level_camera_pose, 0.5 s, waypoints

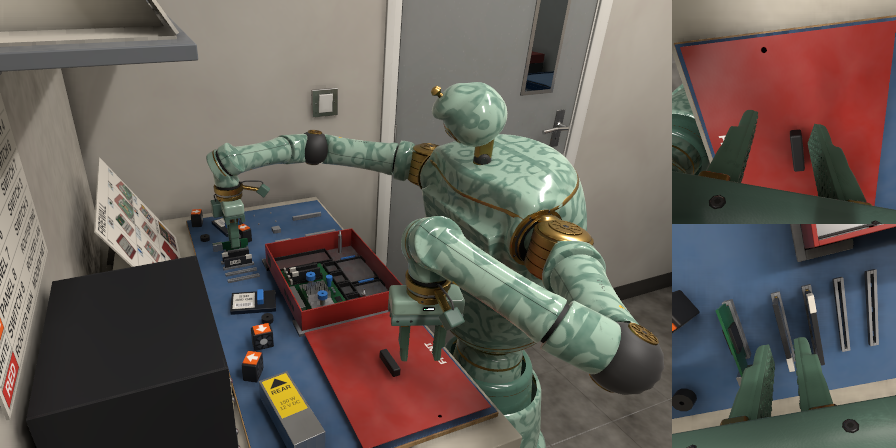R -256 628 1116, 1 100 0, 37 -1 -93, 18. L 143 575 645, 0 100 0, -100 0 -3, 44. Base. Camera 703, 0 46 89, 100 -1 0
R436657529501600500537499407018 L536644411500600500400500497044 B500500500

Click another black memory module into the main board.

R436665529501600500537500407018
